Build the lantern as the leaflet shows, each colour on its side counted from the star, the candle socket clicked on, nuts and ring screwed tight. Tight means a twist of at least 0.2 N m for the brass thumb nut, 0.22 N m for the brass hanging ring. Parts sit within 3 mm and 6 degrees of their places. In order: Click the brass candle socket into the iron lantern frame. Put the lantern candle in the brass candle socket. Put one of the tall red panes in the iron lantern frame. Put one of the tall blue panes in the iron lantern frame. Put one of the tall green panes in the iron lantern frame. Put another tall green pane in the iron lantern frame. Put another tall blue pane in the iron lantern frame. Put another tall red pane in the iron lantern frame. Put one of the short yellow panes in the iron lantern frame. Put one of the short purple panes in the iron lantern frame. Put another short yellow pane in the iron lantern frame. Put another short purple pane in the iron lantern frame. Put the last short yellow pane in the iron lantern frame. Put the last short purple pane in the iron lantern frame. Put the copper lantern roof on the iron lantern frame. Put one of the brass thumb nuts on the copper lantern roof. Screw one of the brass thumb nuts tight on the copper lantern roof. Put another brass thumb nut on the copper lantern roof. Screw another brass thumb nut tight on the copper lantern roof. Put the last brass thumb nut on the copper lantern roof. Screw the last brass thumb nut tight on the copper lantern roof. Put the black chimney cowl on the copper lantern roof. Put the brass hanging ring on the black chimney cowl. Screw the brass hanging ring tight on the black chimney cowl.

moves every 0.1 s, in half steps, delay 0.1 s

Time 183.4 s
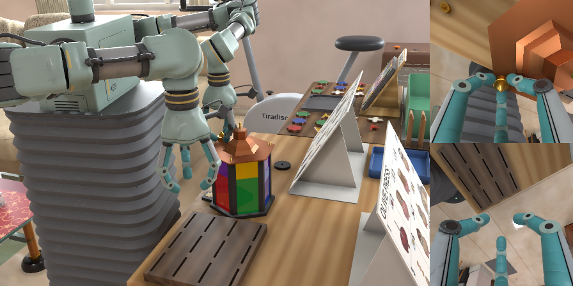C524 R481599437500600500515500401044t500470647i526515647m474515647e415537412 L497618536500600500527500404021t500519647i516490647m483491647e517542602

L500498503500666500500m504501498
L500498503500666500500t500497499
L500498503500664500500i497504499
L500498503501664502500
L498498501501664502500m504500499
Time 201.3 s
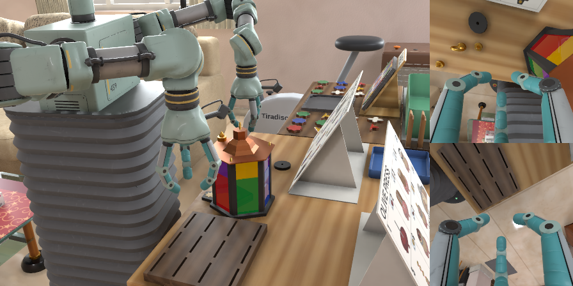C524 R481599437500600500515500401044t500470647i526515647m474515647e415537412 L518623564499600500549500413037t500527647i523486647m477487647e513541630

L535562551499360498500
L533562552499360498500
L533562552500360500500
L532560551500364500500e491558532
L532556546500372500500
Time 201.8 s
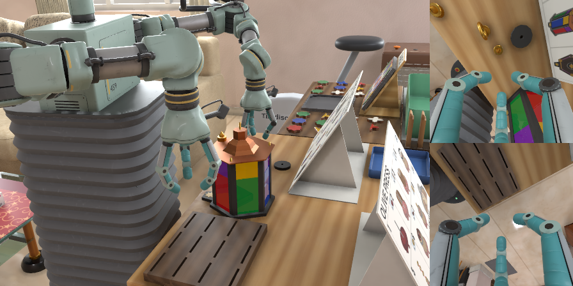C524 R481599437500600500515500401044t500470647i526515647m474515647e415537412 L525636574499600500599501490037t500527647i523486647m477487647e511554639

L526552538502396499500
L517554527502426499500
L510546517502458499500
L504530509499480498500
L501512504499492498500
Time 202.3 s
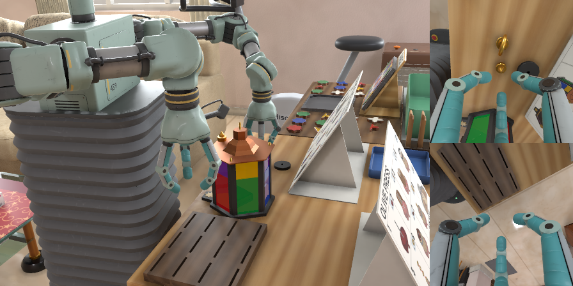C524 R481599437500600500515500401044t500470647i526515647m474515647e415537412 L529646579500600500592500539037t500527647i523486647m477487647e510562642

hold
hold
hold
L496518501
L494542502
L493562500
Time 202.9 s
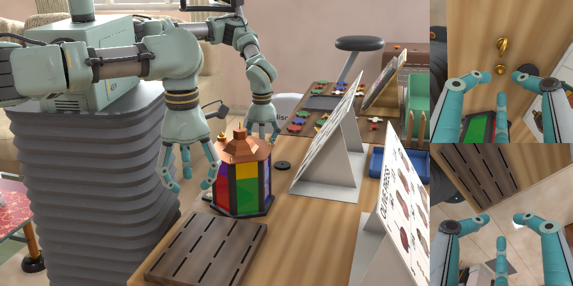C524 R481599437500600500515500401044t500470647i526515647m474515647e415537412 L529648579500600500591500540037t500527647i523486647m477487647e510564642

L494570502
L496562501
L497550502
L498530501
hold
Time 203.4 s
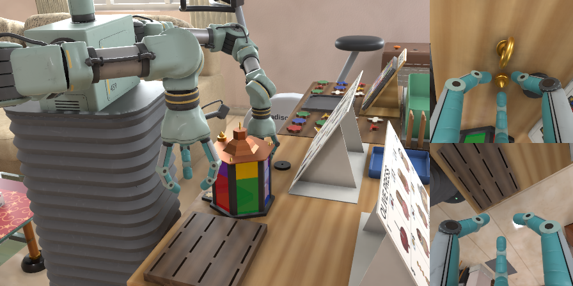C524 R481599437500600500515500401044t500470647i526515647m474515647e415537412 L528660579500600500592500540037t500527647i523486646m477487646e510572640

Li501501500
Lt500496500i497503500m503502500
Lt500495500m504502500
Lt500495500
Lt500495500i496502500m504502500
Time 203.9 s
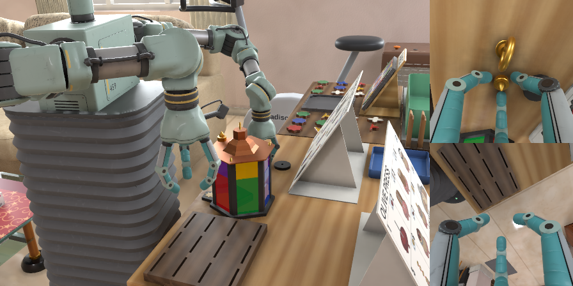C524 R481599437500600500515500401044t500470647i526515647m474515647e415537412 L529660579501600500591499540031t500523647i521488646m480488646e510572640

Lt500495500i496502500m504502500
Lt500495500i496502500m504502500
Li496503500m503502500
Lt500491496i490506495m510506495
Lt500485492i482511489m518510489
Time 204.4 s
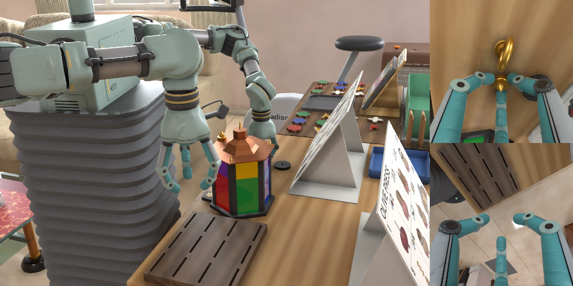C524 R481599437500600500515500401044t500470647i526515647m474515647e415537412 L529660579501600500591499540023t500519647i517490647m483490647e510572640

Lt500484491i481511488m519511488
Lt500486493i482510490
Lt500484492i479511488m520512488
Lt500483491i477512486m522513486
Lt500482491
hold
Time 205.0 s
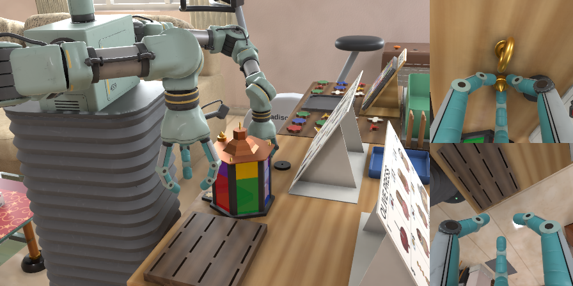C524 R481599437500600500515500401044t500470647i526515647m474515647e415537412 L529661579501600500592499540018t500517645i516491645m485491645e510572640

hold
L495474504t500483491
L494442499500498500500
L498396484500484500500
L498366460500466500500
L498356427500436500500e525430449
L497360398500412500500
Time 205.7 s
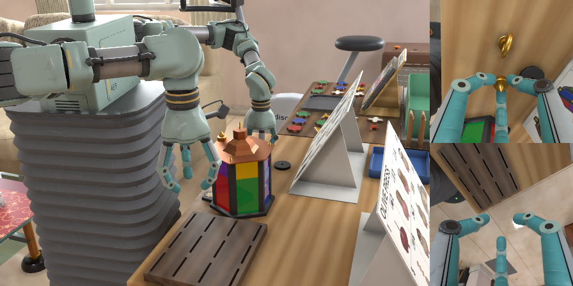C524 R481599438500600500515500401044t500470647i526515647m474515647e415537412 L529646576501600500587499550018t500517645i516491645m485491645e511563639

L499368377500396500500
L499372367498388501500
L498378362498384501500
L496384359498384501500
L496400356500388500500
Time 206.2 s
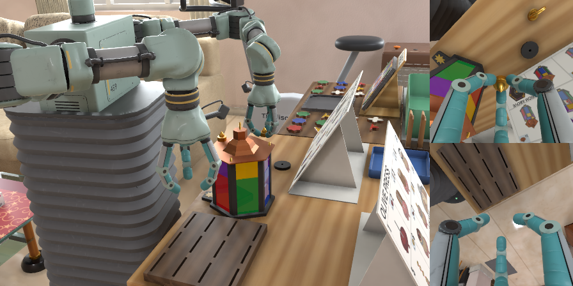C524 R481599437500600500515500401044t500470647i526515647m474515647e415538412 L529620551500600500533500594018t500517645i516491645m485491645e517553617

L496418359500394500500
L497442381500414500500
L498460410499436498500
L498476447499462498500
hold
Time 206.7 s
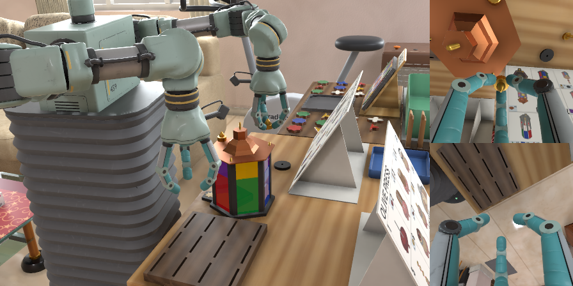C524 R481599437500600500515500401044t500470647i526515647m474515647e415537412 L528606525500600501470499595018t500517645i516491645m485491645e517548595

hold
hold
hold
hold
L498514501
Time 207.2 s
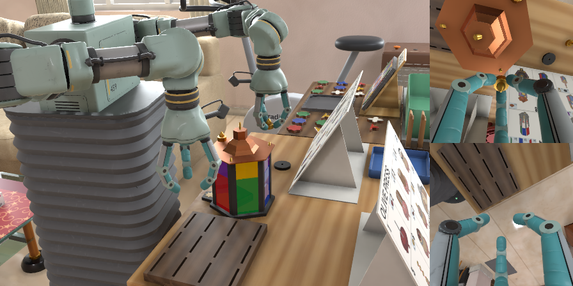C524 R481599437500600500515500401044t500470647i526515647m474515647e415537412 L528606524500600500467500594018t500517645i516491645m485491645e517548594

L500532503t500484492i478510487m520513487
L498544504t500486493i480509489m518512489
L498546504t500487494i481508490m516511490
L500538503t500488495i483508491
L500530503i484508491m515509491
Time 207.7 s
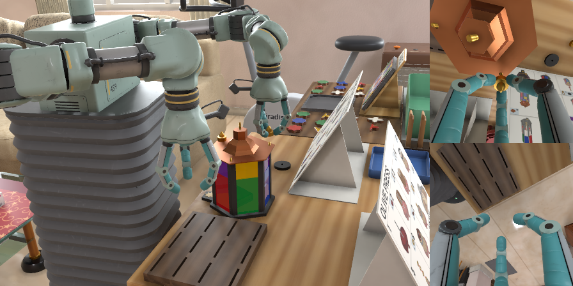C524 R481599437500600500515500401044t500470647i526515647m474515647e415538412 L528613524500600500467500594019t500517645i515490645m485492645e517553594

L500524503t500489495i485508492
L497520502m514508493
L497514502t500490495i486507493m513508493
Li487506493m513507493
Lt500491496i488506494m513507493
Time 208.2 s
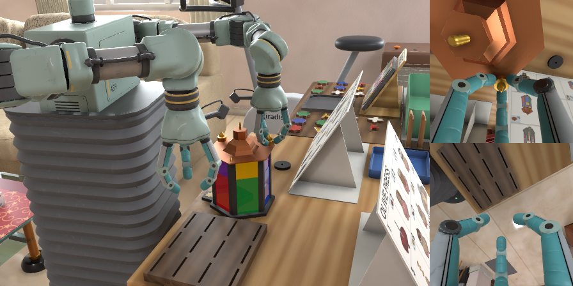C524 R481599437500600500515500401044t500470647i526515647m474515647e415538412 L529617524500600500467500594019t500518646i515490645m484492646e517556594

hold
hold
L498500501500548500500
L498500501500596500500
L498498501500638500500
L498498501500654500500
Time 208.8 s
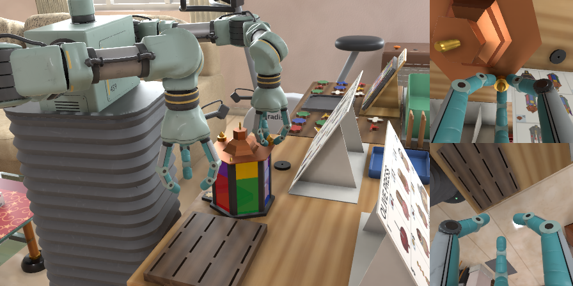C524 R481599437500600500515500401044t500470647i526515647m474515647e415538412 L529617524500600500494500600019t500518646i515490645m484492645e517554594

L498498501501658502500
L498500501501660502500
L498500501500660500500
L497500502500660500500
L497498502500660500500
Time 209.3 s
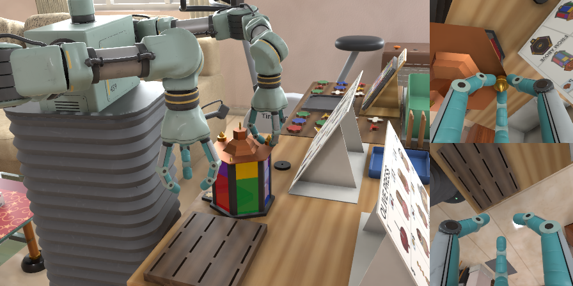C524 R481599437500600500515500401044t500470647i526515647m474515647e415538412 L529618524500600500585500552019t500518646i516490645m485492645e517548593

L498500504500660500500
L498500504500660500500
L498498504500660500500
L498498504500660500500i488508494m513506493
L500500503501660502500
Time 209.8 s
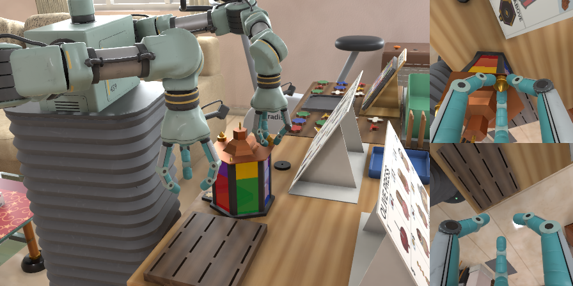C524 R481599437500600500515500401044t500470647i526515647m474515647e415538412 L529617524500600500586500449019t500518646i515490645m484492645e516544592

L500500503501660502500
L500500503500660500500
L500498503500660500500
L500498503500660500500
L500498503500660500500
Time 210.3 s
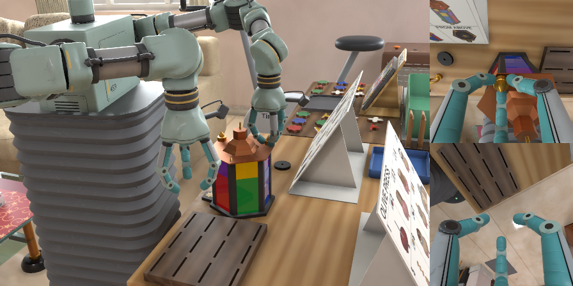C524 R481599437500600500515500401044t500470647i526515647m474515647e415537412 L529618524500600500483500401019t500518646i516491645m485491645e515541591

L500500503500660500500
L500500503500660500500
L500498503500660500500
L500498503500660500500
L500500503500660500500
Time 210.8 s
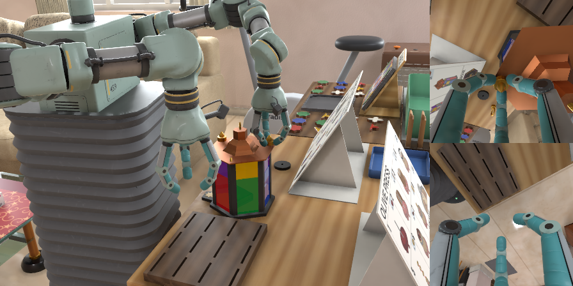C524 R481599437500600500515500401044t500470647i526515647m474515647e415537412 L529618524500600500405500470019t500518646i516491645m484492645e515538590

L498500501500660500500
L498500501500652500500t500493497i491505496m510504496
L498498501500612500500t500497499i497502499m504502499
L498494501500556500500t500501500i501500500m499500500
L500484503500476500500t500502500i502499500m498499500
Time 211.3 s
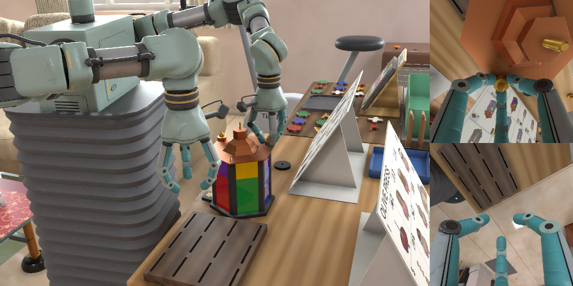C524 R481599437500600500515500401044t500470647i526515647m474515647e415537412 L529618524500600500415500553021t500519646i516491646m484491646e514537590

L498474504500410500500t500502500i502499500
L498474504500364500500
L497482502500344500500
L497492502500338500500t500502500i501499500m499499500
L498496501500336500500i501499500m498498500
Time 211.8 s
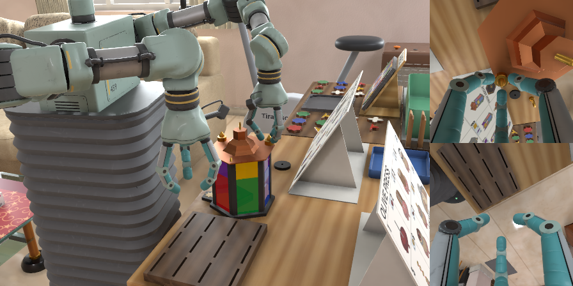C524 R481599437500600500515500401044t500470647i526515647m474515647e415537412 L529614524500600500401500489025t500521646i518490646m482491646e514536590

L497498502500336500500i502499501m498498501
L498498504499336498500t500501500
L498498504499336498500
L498498504499336498500
L497498502500334500500
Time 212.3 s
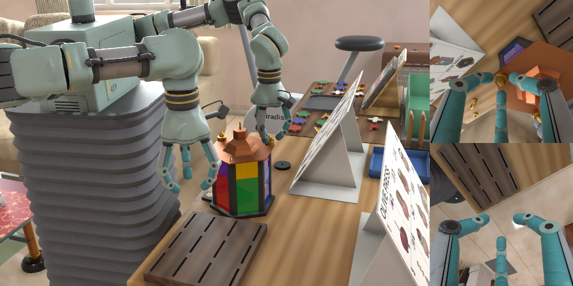C524 R481599437500600500515500401044t500470647i526515647m474515647e415537412 L529614524500600500477500403030t500523646i520489647m480489647e515537591

L497498502500334500500e506522498
L498498501500334500500
L498496501500336500500
L500498503500336500500
L498498504500336500500
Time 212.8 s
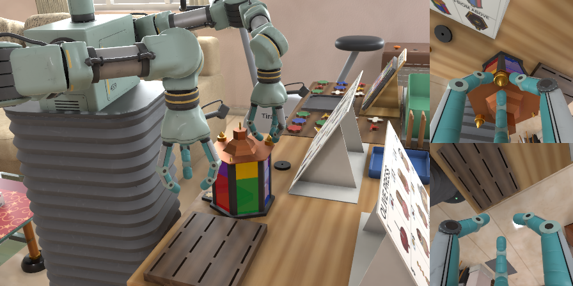C524 R481599437500600500515500401044t500470647i526515647m474515647e415537412 L529614524500600500571500429030t500523646i520489647m480488647e516541592

L498498504500336500500
L497498502500336500500
L497498502500336500500
L498498501502336499500
L498500501502336499500
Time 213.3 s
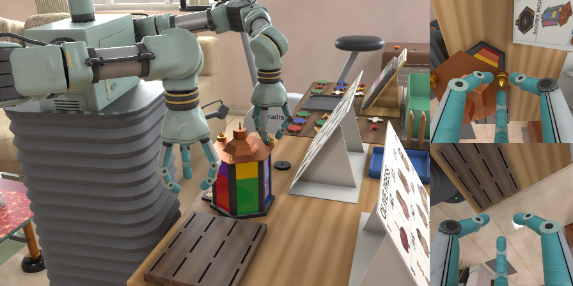C524 R481599437500600500515500401044t500470647i526515647m474515647e415537412 L529614524500600500590500543030t500523646i520489647m480488647e516544593

L498506501500336500500
L497512502499334498500
L498516504500342500500t500496500i496502500m504502500
L498514504500384500500
L500506503500434500500t500498500i498501500m502501500
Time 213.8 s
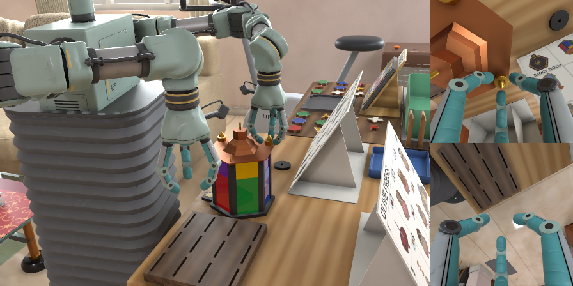C524 R481599437500600500515500401044t500470647i526515647m474515647e415537412 L529617524500600500505500600025t500521646i518490647m482490647e517551593

Lt500495498i492505496m508505496
Lt500490496i486508493m514508493
Lt500492496i488507494m511506494
L498498504500508500500m510506495
L498498504500550500500t500493497i490505495
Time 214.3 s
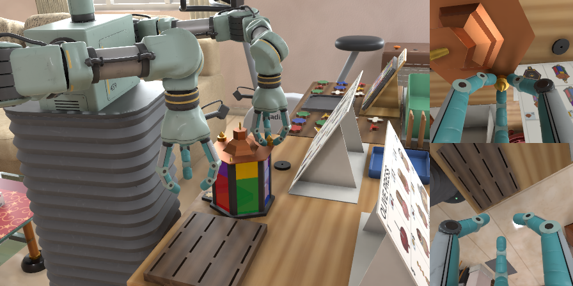C524 R481599437500600500515500401044t500470647i526515647m474515647e415537412 L529617524500600500494500600020t500519645i516491646m485491646e517551593

L498496504500598500500t500492497i489506495
L498496504500638500500t500491497i488507494m511506495
L498496504500656500500m512506494
L500498503500662500500t500490496i487509493m514507493
L498498501500664500500
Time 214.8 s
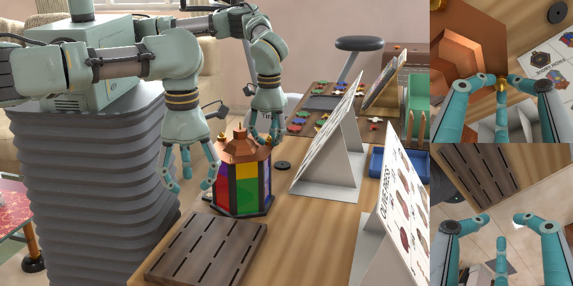C524 R481599437500600500515500401044t500470647i526515647m474515647e415537412 L529617524500600500570500571019t500518646i515491646m484491646e517547593

L498498501500664500500t500491496i488508494m513506494
L498498501498664501500t500492496i489508494m511506494
L498498504498664501500t500493497i490507495m510506495
L498498504500666500500t500494497m510505495
L498498504500666500500i490506495
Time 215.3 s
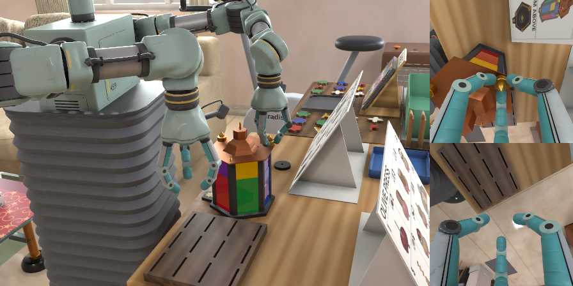C524 R481599437500600500515500401044t500470647i526515647m474515647e415537412 L529617524500600500598500479019t500518646i516491646m485491646e516543592

L500498503500666500500m510505495
L500498503500664500500t500493497
L500498503500664500500t500492497i489507494m511505495
L500496503500664500500m511506494
L498498501500664500500i489508494m512506494
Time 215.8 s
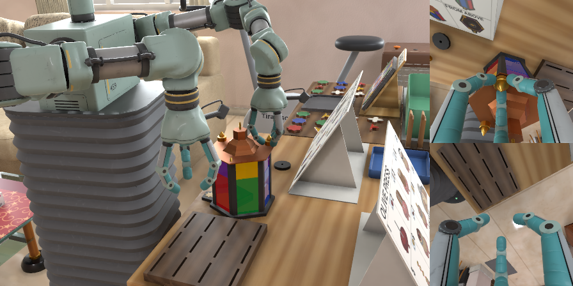C524 R481599437500600500515500401044t500470647i526515647m474515647e415537412 L529617524500600500523500403020t500518646i515491646m484491646e515540591

L498498501500664500500
L498498501498666501500i490507495m511505495
L497498502500666500500
L498498501500666500500
L497498502500664500500
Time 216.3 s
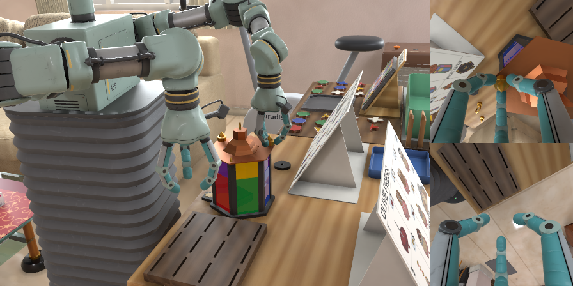C524 R481599437500600500515500401044t500470647i526515647m474515647e415537412 L529618524500600500422500438020t500518646i515491646m484491646e515538590

L500498503500664500500t500493497i491507495m510504495
L498498504500664500500
L497498502500656500500
L497498502500616500500
hold
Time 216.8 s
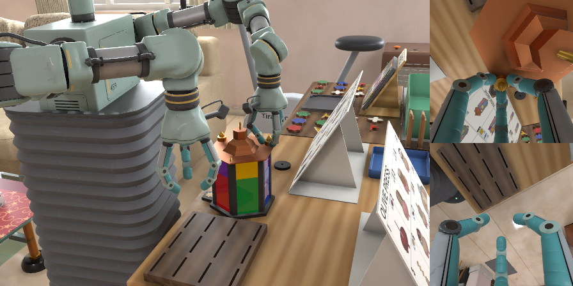C524 R481599437500600500515500401044t500470647i526515647m474515647e415537412 L529618524500600500409500541020t500518646i516491646m485491646e514536590

hold
L500496503500508500500
hold
hold
hold
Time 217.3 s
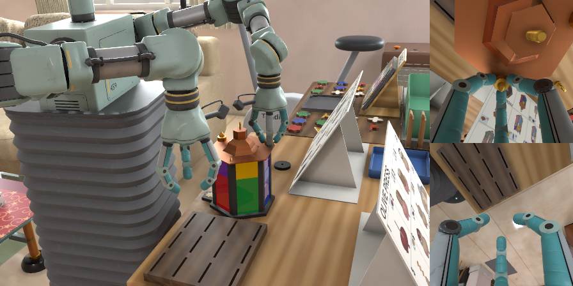C524 R481599437500600500515500401044t500470647i526515647m474515647e415537412 L529617524500600500419500558022t500519647i516491647m484491647e514536590

Lt500496499i495503498m505503498
Lt500499500i499500500m500500501
Lt500501500i501499500m499499500
L497498502t500503500i502499500m498498500
Li502499499m498499499
hold
Li502499500
Lt500501500m498499501
L500492503500474500500i502499501
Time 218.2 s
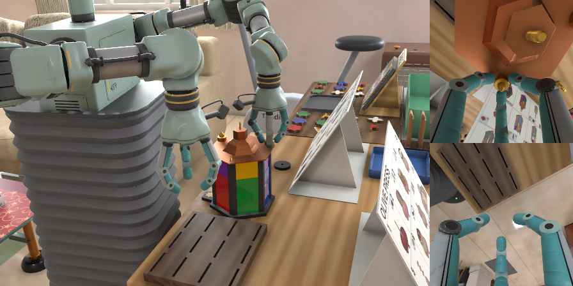C524 R481599437500600500515500401044t500470647i526515647m474515647e415537412 L529618524500600500419500558027t500522646i519489646m482489646e514536590

L500480503500426500500t500501500
L500474503500380500500
L497480502500350500500
L497488502500340500500
L497496502500336500500
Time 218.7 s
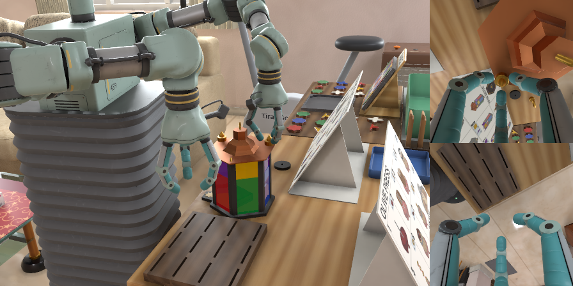C524 R481599437500600500515500401044t500470647i526515647m474515647e415537412 L529614524500600500402500478029t500523646i520489647m480489647e514535590

L500498503500336500500
L500498503499336498500
L498496504499336498500
L497496502499336498500
L497498502500336500500e504520499
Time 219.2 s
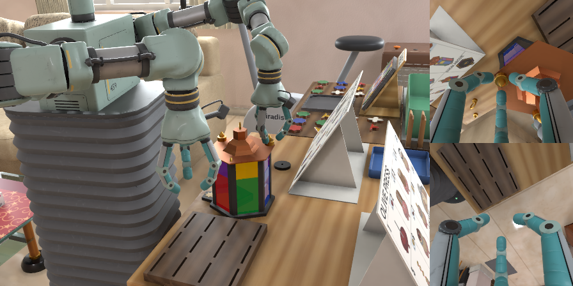C524 R481599437500600500515500401044t500470647i526515647m474515647e415537412 L529614524500600500467500406029t500523646i520489647m480489647e514536591

L497498502500336500500
L497498502500336500500
L500498503500334500500
L500498503500334500500
L500498503500334500500
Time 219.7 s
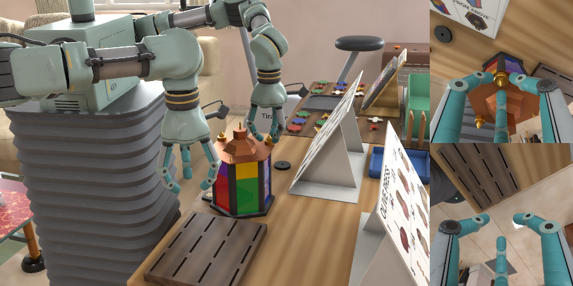C524 R481599437500600500515500401044t500470647i526515647m474515647e415537412 L529615524500600500578500438029t500523646i520489647m480489647e515540592

L498498504500336500500
L497498502500336500500
L497496502500336500500
L497498502500336500500
L497500502502336499500
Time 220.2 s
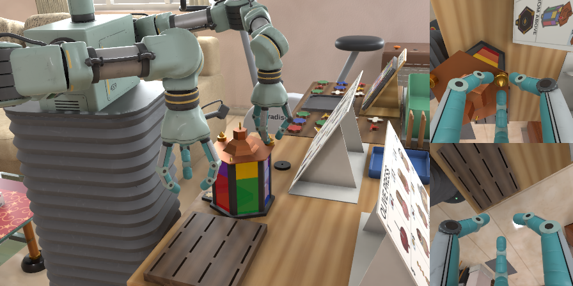C524 R481599437500600500515500401044t500470647i526515647m474515647e415537412 L529614524500600500594500533029t500523646i520489647m480489647e516543593

L498504504502336499500
L498508501500336500500
L498514501499336498500
L498516501500362500500t500499500i498501500m501501500
L498510504500410500500t500493497i491505496m509505496
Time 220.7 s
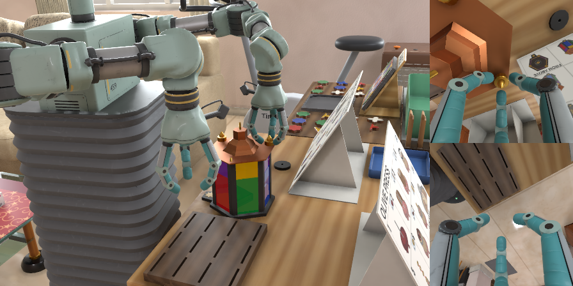C524 R481599437500600500515500401044t500470647i526515647m474515647e415537412 L529617524500600500506500600028t500522646i519489647m481489647e517548593

Lt500497500i497501500m503502500
Lt500495498i493504497m507504497
Lt500489495i485509492m514509492
Lt500482491i476513485m523513485
L497498502500526500500t500484492i478512487m521513487
